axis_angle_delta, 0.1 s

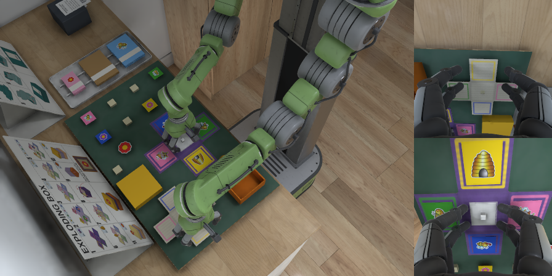R 424 -37 895, 0 0 -100, 100 0 0, 52, tips 18 -34 147, 18 34 146, -18 34 146, -18 -34 147. L 573 231 931, 0 0 -100, 100 0 0, 76, tips 18 46 147, 18 -46 147, -18 -46 147, -18 46 147. Base. Camera 727 509 2085, -27 -37 -89, -77 64 -3

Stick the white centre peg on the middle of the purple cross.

right position: 0.0 0.0 0.1; gripper: 4.5; thumb: 0.0 0.6 0.0; index: 0.0 -0.6 0.0; middle: 0.0 -0.5 0.0; ring: 0.0 0.5 0.0
left thumb: 0.0 0.0 -0.1; index: 0.0 0.0 0.0; middle: 0.0 0.0 0.0; ring: 0.0 0.0 0.0
base: 0.0 0.0 0.0
